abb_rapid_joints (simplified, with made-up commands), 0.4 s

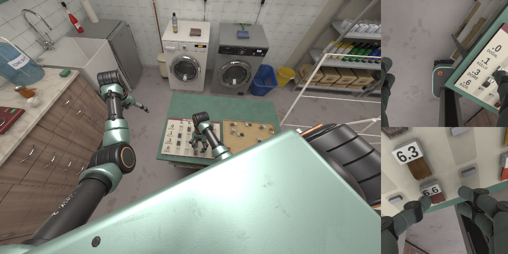R joints 2 -2 87 7 -107 139, 353 -189 57, -31 15 -94, -71 -69 13, 33, tips 0 -26 145, 12 25 147, -12 24 146. L joints 44 -17 60 -12 -105 99, 615 92 251, 0 0 -100, 0 -100 0, 126, tips 0 75 145, 12 -74 147, -12 -74 147. Torso joints 945. Base. Head -24 60. Camera 116 -28 829, 45 -20 -87, -41 -91 0
T_ROB_R: MoveAbsJ [1.6,-2.1,87.2,7.1,-106.9,138.5], v10, fine, tool0;
T_ROB_R: g_MoveTo 33.4;
T_ROB_R: Set_thumb [0.0,-25.9,145.4];
T_ROB_R: Set_index [11.5,25.3,147.1];
T_ROB_R: Set_middle [-11.5,24.0,146.3];
T_ROB_L: MoveAbsJ [43.8,-16.8,60.3,-12.5,-105.0,98.6], v10, fine, tool0;
T_ROB_L: g_MoveTo 126.1;
T_ROB_L: Set_thumb [0.0,75.1,145.4];
T_ROB_L: Set_index [11.5,-74.1,146.5];
T_ROB_L: Set_middle [-11.5,-74.1,146.5];
Set_torso [945.0];
Set_base [0.0,0.0,0.0];
Set_head [-24.0,60.0];

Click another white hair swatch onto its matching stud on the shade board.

T_ROB_R: MoveAbsJ [1.6,-1.5,84.3,7.1,-104.5,138.2], v40, fine, tool0;
T_ROB_R: g_MoveTo 33.9;
T_ROB_R: Set_thumb [0.0,-26.0,145.4];
T_ROB_R: Set_index [11.5,25.0,146.9];
T_ROB_R: Set_middle [-11.5,24.4,146.4];
T_ROB_L: MoveAbsJ [44.1,-16.8,59.7,-12.4,-104.8,98.7], v10, fine, tool0;
Set_base [-0.1,0.0,0.0];
